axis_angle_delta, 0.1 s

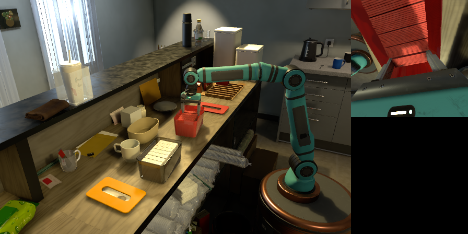R 708 291 94, 0 0 -100, 99 17 0, 81. Base. Camera 90 1648 774, 42 -80 -43, -89 -46 -2

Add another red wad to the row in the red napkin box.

position: 0.0 0.1 -0.3; gripper: 9.7
base: 0.0 0.0 0.0
